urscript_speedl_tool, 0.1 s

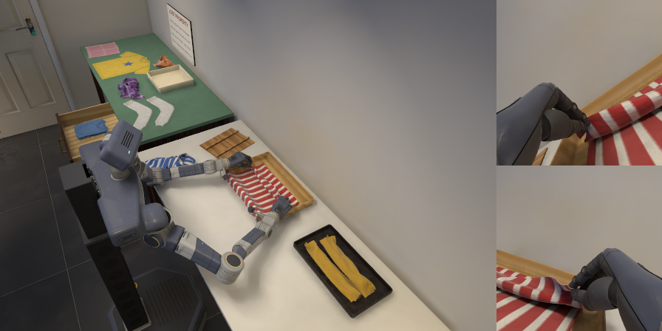R 170 1287 1196, 21 60 77, 59 -71 38, 0, tips 14 41 125, 23 49 125, 4 48 126, -13 47 122, -28 49 110. L 11 1291 1467, 63 71 32, -63 70 -32, 0, tips 14 -44 125, 23 -47 124, 3 -55 127, -13 -47 122, -27 -48 109. Base. Camera 2159, 0 66 75, 100 0 0

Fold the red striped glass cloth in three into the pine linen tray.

speedl(in_tool([-0.001, 0.027, -0.003, 0.00, 0.00, 0.00]), a=5) # right
rq_move(255) # right
set_thumb([0.000, 0.000, 0.000]) # right
set_index([0.000, 0.000, 0.000]) # right
set_middle([0.000, 0.000, 0.000]) # right
set_ring([0.000, 0.000, 0.000]) # right
set_little([0.000, 0.000, 0.000]) # right
speedl(in_tool([0.000, -0.030, -0.007, 0.04, 0.01, -0.01]), a=5) # left
rq_move(255) # left
set_thumb([0.000, 0.000, 0.000]) # left
set_index([0.000, 0.000, 0.000]) # left
set_middle([0.000, 0.000, 0.000]) # left
set_ring([0.000, 0.000, 0.000]) # left
set_little([0.000, 0.000, 0.000]) # left
set_base([0.000, 0.000, 0.00])
